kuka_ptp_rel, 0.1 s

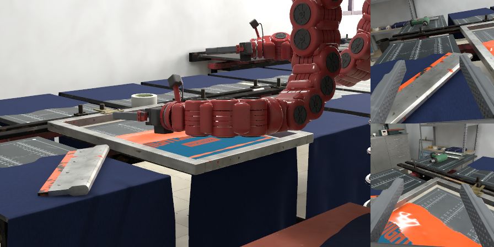R joints 20 4 -9 25 58 -24 122, 677 -36 281, 72 69 -7, 68 -72 -14, 80. L joints 87 1 4 23 91 -28 91, 412 501 179, 99 3 -10, 2 -100 -7, 76. Torso joints 795. Camera -764 1411 464, 72 -67 -20, -68 -73 0

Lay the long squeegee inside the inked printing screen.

R: PTP_REL {A1 0.59, A2 -0.02, A3 0.09, A4 0.03, A5 0.06, A6 0.04, A7 0.13}
L: PTP_REL {A1 -1.28, A2 0.55, A3 0.69, A4 0.34, A5 -1.21, A6 -0.36, A7 1.56}
L: GRIP(74.0)
